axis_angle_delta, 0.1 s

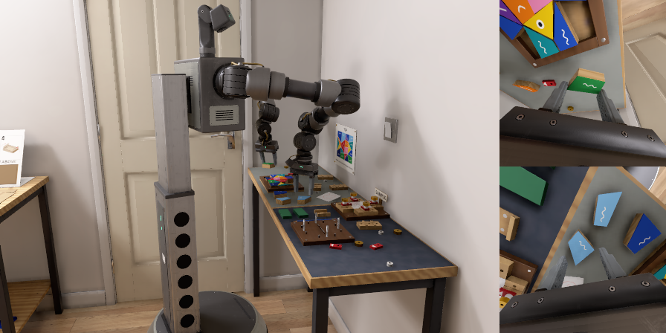R 384 -200 51, 0 0 -100, -44 90 0, 60. L 447 220 84, 29 24 -93, -63 78 0, 56. Base. Camera -476 -1504 527, 41 88 -23, 90 -43 -1

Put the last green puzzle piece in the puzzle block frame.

right position: 0.0 0.0 0.0; rotation: -0.06 -0.22 -0.97 0.1
left position: -0.8 -1.4 -0.1; rotation: 0.00 0.00 -1.00 10.0; gripper: 5.0
base: 0.0 0.0 0.0
